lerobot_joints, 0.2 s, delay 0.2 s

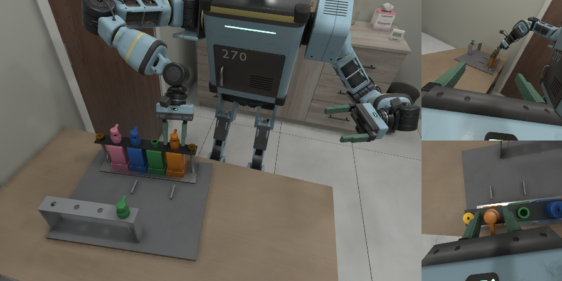R joints 123 40 -120 126 -125 61 83, 472 -146 962, 49 11 -86, 26 -97 2, 45. L joints -4 36 36 122 -54 77 -59, 331 323 1052, 38 -92 -7, -92 -39 8, 110. Torso joints 469. Base. Camera 1041 139 1560, -70 -20 -69, -30 95 3
{"right_j1.pos": 122.8, "right_j2.pos": 40.0, "right_j3.pos": -119.5, "right_j4.pos": 125.6, "right_j5.pos": -125.4, "right_j6.pos": 60.8, "right_j7.pos": 82.7, "right_grip.pos": 41, "left_j1.pos": -3.6, "left_j2.pos": 36.3, "left_j3.pos": 36.2, "left_j4.pos": 121.6, "left_j5.pos": -54.1, "left_j6.pos": 76.8, "left_j7.pos": -59.3, "left_grip.pos": 100, "t1.pos": 468.5, "forward.pos": 0.0, "left.pos": 0.0, "turn_left.pos": 0.0}

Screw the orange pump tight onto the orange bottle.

{"right_j1.pos": 126.8, "right_j2.pos": 36.5, "right_j3.pos": -120.6, "right_j4.pos": 116.3, "right_j5.pos": -100.6, "right_j6.pos": 58.0, "right_j7.pos": 56.9, "right_grip.pos": 41, "left_j1.pos": -3.6, "left_j2.pos": 36.3, "left_j3.pos": 36.1, "left_j4.pos": 121.6, "left_j5.pos": -54.2, "left_j6.pos": 76.8, "left_j7.pos": -59.3, "left_grip.pos": 100, "t1.pos": 468.9, "forward.pos": -0.1, "left.pos": -0.2, "turn_left.pos": 0.0}
